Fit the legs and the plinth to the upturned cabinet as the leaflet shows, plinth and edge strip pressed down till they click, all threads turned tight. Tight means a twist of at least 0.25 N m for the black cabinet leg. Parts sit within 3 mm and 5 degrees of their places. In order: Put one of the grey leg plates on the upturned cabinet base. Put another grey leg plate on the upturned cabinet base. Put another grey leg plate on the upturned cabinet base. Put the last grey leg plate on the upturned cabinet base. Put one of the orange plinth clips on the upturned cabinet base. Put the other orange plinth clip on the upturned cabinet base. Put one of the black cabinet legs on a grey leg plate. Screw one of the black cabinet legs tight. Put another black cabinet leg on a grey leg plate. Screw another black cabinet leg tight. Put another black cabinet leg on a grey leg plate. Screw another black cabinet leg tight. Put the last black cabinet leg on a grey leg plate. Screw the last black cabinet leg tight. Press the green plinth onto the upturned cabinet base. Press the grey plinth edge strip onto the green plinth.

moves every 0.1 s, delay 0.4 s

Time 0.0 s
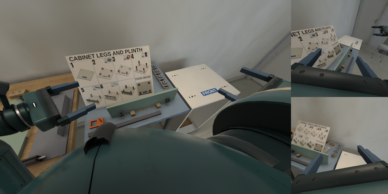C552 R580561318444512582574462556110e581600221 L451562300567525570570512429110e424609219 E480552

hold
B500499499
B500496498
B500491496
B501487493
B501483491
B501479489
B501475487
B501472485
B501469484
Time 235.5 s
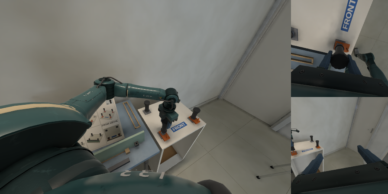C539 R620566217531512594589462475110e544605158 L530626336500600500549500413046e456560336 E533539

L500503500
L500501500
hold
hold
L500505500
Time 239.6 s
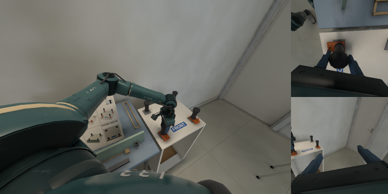C539 R620567217531512594589462475110e544605158 L530634336500600500479500598054e459555337 E533539

L499501500499446501500
L500500500499446501500
L500500499500446500500
L499500500500447500500
L499501500499446500500
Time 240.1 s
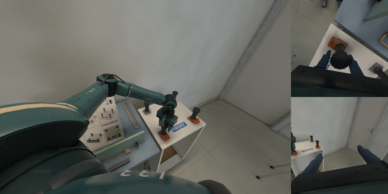C539 R620566217531512594589462475110e544605157 L530634336500600500414500552054e458556337 E533539

L500501500499446501500
L500500500500446501500
L500500499500447500500
L499500499500446500500
L499500500500445501500
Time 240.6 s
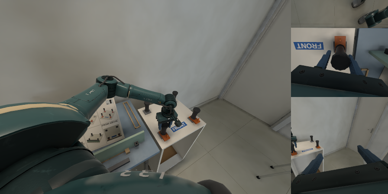C539 R620566217531512594589462475110e544605157 L530634335500600500411500455054e458559336 E533539

L500500500500446501500
L500500500500447500500
L499501499499447500500
L499500500499447500500
L500500500500446501500
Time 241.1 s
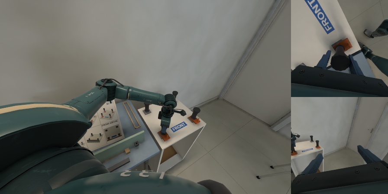C539 R620566217531512594589462475110e544605157 L529634335499600500490500400054e457562335 E533539

L500500500500446501500e500503499
L500500500500446501500
L499501500500447500500
L500501499500446500500
L500500500499447501500
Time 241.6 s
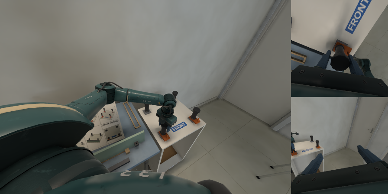C539 R620566217531512594589462475110e544605157 L529634335500600500579500439054e456566334 E533539

L500500500499447501500
L499500500500449501500
L499500499500469500500
L500500500500489500500
hold
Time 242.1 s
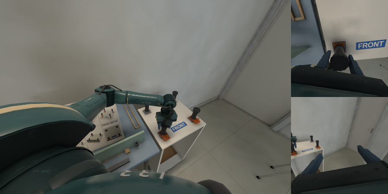C539 R620566217531512594589462475110e544605158 L529634335500600499594500533054e455570332 E533539

L500501500500500500488
L500500500
L500500500
hold
L500500500500504500500
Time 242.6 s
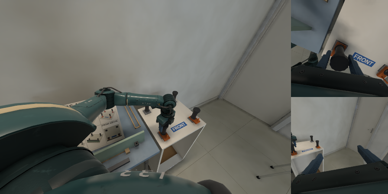C539 R620566217531512594589462475110e544605157 L529634335500600500575500567054e454571332 E533539

L500500500500523500494
L500500500500543500500
L500500500500551499500
L500500499500553499500
L500500499501554499500
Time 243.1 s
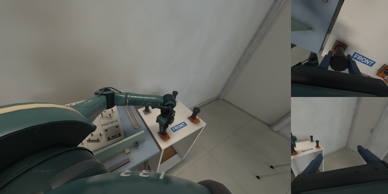C539 R620566217531512594589462475110e544605158 L529634335500600500579500561046e454571332 E533539

L500500499500555499500
L499500499500554498500e500489504
L499500499500553498500
L499500500500554498500
L499500500500554499500
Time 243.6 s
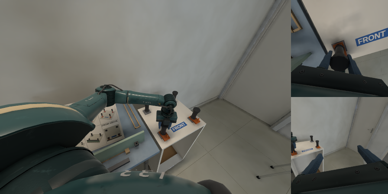C539 R620566217531512594589462475110e544605157 L529634335499600500595501470045e456567333 E533539

L498500500500553499500
L498500500500554499500
L498500501499554499500
L498499501499554499500
L498499501500554499500
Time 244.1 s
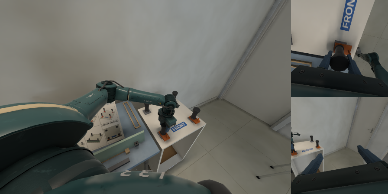C539 R620566217531512594589462475110e544605158 L529634335499600500526501403045e457563335 E533539

L498499502500554499500
L499499502500553499500
L499499503500553499500
L499499503500554499500e501491502
L500499503501554499500
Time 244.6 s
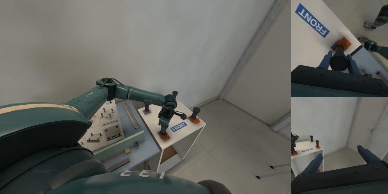C539 R620566217531512594589462475110e544605157 L529634334499600500432500427045e457560336 E533539

L500499503501554499500
L500499503501554499500
L501499503501554498500
L501499503501554498500
L502499503500553498500
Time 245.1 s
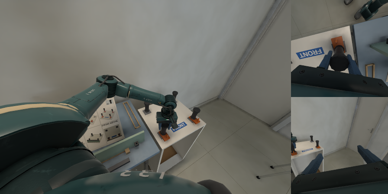C539 R620567217531512594589462475110e544605158 L529635334499600500402499518045e458557337 E533539

L502499502500550499500
L502499502500531499500
L502499502500512499500
hold
hold
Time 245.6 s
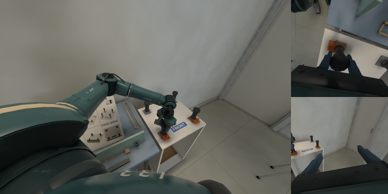C539 R620567217531512594589462475110e544605158 L529635335499600501462499593045e459555337 E533539

L502499501500499499510
L502499501500499499508
hold
L501500501
L500500501500496499500
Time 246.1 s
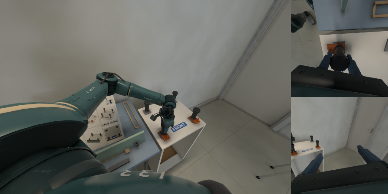C539 R620567217531512594589462475110e544605158 L529635335499600501481499598045e459554337 E533539

L500500500499478500500
L500500500499457500500
L500500500500448500500e500501500
L500500500500447501500
L500499500499446500500
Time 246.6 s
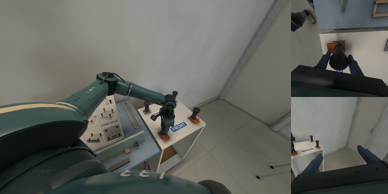C539 R620567217531512594589462475110e544605158 L529635335500600501474500597053e458555337 E533539

L500500500499446500500
L499500500500446501500
L500499499500447501500
L500500499500446500500
L500500500500446500500
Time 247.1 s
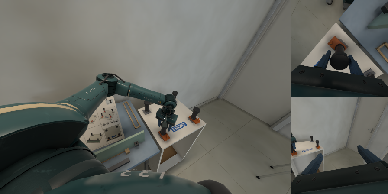C539 R620566217531512594589462475110e544605158 L529634335500600500406500533053e457556337 E533539

L500500500499446500500
L500500500499447500500
L499500500500446501500
L500499500500446501500
L500500500500446500500
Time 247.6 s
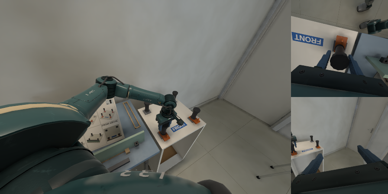C539 R620566217531512594589462475110e544605157 L529634335500600500421500438053e457560336 E533539

L500500500500446500500
L500500500499446501500e499503499
L500499500499447501500
L500499500500447500500
L500500500500447500500
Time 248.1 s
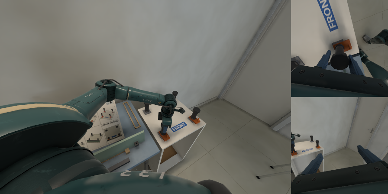C539 R620566217531512594589462475110e544605158 L529634335500600500510500401053e456563335 E533539

L500500500500446501500
L500500500500446501500
L500500500500446501500
L500500500499446500500
L500500500499447500500
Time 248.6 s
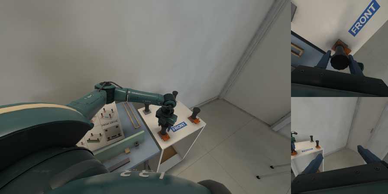C539 R620566217531512594589462475110e544605158 L529634335500600499589499455053e455566334 E533539

L499500500500450501500
L500500499500469501500
L500500500500489500500
hold
L500500500500500500488
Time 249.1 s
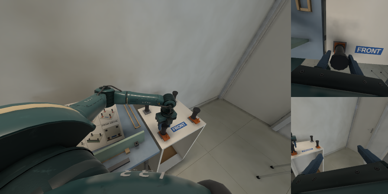C539 R620566217531512594589462475110e544605158 L529633335501600500586500551053e454570332 E533539

hold
hold
hold
L500500500500504500500
L500500500500523500493
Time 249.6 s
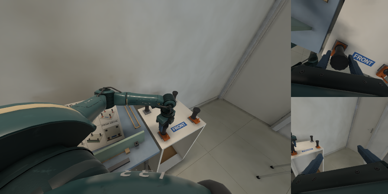C539 R620566217531512594589462475110e544605158 L529633335500600500575500567049e454571332 E533539

L500500500500543500504
L500500500500551499500
L500500500500553499500e501489504
L500500500501554499500
L500500500501554499500
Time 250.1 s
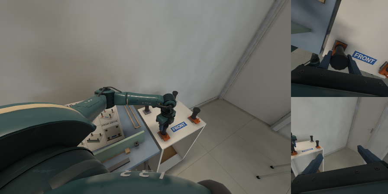C539 R620566217531512594589462475110e544605158 L529633335500600500588500548046e455570332 E533539

L499500500500554498500
L499500500500554498500
L499500500500554498500
L499500500500554499500
L499500500499553499500
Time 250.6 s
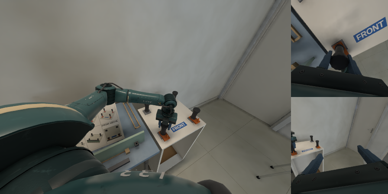C539 R620567217531512594589462475110e544605158 L529634335499600500588501452046e456565334 E533539

L498500500499554499500
L498500501499554499500
L498500501500554499500e500490503
L498500501500553500500
L498500502500554500500
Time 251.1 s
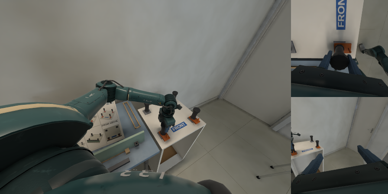C539 R620567217531512594589462475110e544605158 L529634335499600501506501400046e457562335 E533539

L499500502500554500500
L499500502501554500500
L499500503501554499500
L500500503501553499500
L500500503501553499500
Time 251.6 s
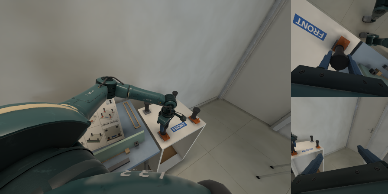C539 R620566217531512594589462475110e544605158 L529634335500600500419500442046e457558336 E533539

L501500503501554499500
L501500503500554498500
L501500503500554498500
L501500502500554498500
L502500502500550498500e501494501
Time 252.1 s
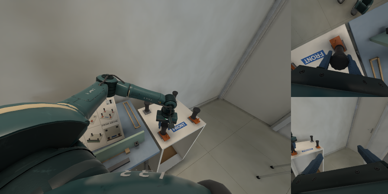C539 R620566217531512594589462475110e544605158 L529634335499600500407499537046e458556337 E533539

L502500502500531498500
L502500501500511499500
hold
hold
L502500501500500499510
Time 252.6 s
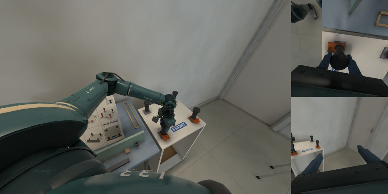C539 R620566217531512594589462475110e544605158 L529634335499600500476499597046e459553337 E533539

L502500501500500499507
L501500501
hold
L500500500499487500500
L500500500499466500500
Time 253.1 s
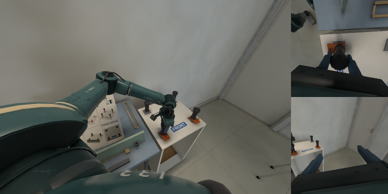C539 R620567217531512594589462475110e544605158 L529634335500600501481499598053e458553337 E533539

L500500500500451501500
L500500500500447501500
L500500500500446500500
L499500501500446500500
L499500500499447500500
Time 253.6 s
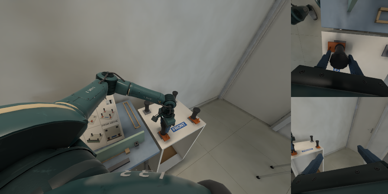C539 R620567217531512594589462475110e544605158 L529634335500600500450500587053e458555337 E533539

L500500500499447500500
L500500500500446501500
L500500500500446501500e501501500
L500500499500446500500
L500500500500446500500
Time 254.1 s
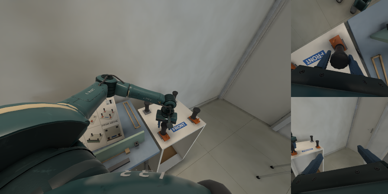C539 R620567217531512594589462475110e544605158 L529634335500600500400500504053e457558336 E533539

L500500500499446500500
L500500500499447500500
L500500500500447501500
L500500500500447501500
L500501500500446500500
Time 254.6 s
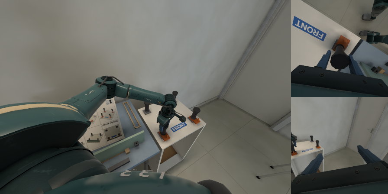C539 R620566217531512594589462475110e544605158 L529634335500600500443500417053e457560336 E533539

L500500500500446500500
L500500500499446501500
L500500500499446501500
L500501500500446500500
L499500500500446500500
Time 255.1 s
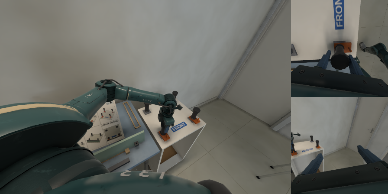C539 R620566217531512594589462475110e544605157 L529634335500600500539500408053e456563335 E533539

L499500500500447501500
L500500500500447501500
L501500499500447501500
L500500500499446500500
L500500500499458500500
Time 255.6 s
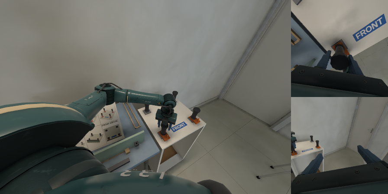C539 R620566217531512594589462475110e544605157 L529634335500600500599499484053e455567333 E533539

L500500500500480501500
Le501497501
L500501500500500500500
L499500501500500500488
hold
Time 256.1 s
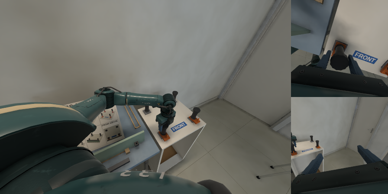C539 R620566217531512594589462475110e544605157 L529634335501600500576500565053e454571332 E533539

L500500500
hold
L500500500500512499500
L500500500500533499494
L500500500501549499500
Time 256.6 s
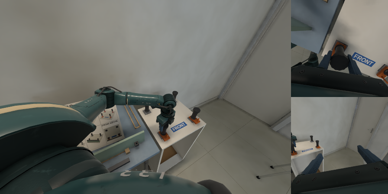C539 R620566217531512594589462475110e544605158 L529634335500600500575500566046e454570332 E533539

L500500499501554499500
L500500499500554499500
L500500499500554499500
L499500499500554498500
L499500499500554498500
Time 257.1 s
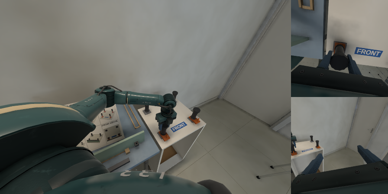C539 R620567217531512594589462475110e544605158 L529634335500600500598500520046e455568333 E533539

L499500499500554499500e499490503
L498500499500553499500
L498500500500554499500
L498500500500554499500
L498500500500554500500
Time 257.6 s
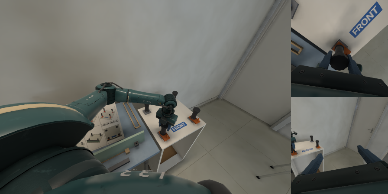C539 R620567217531512594589462475110e544605158 L529634335499600500569501428046e456564334 E533539

L498500501500554500500
L498500501500553500500
L498500502500554500500
L498500502501554499500
L498500503501554499500
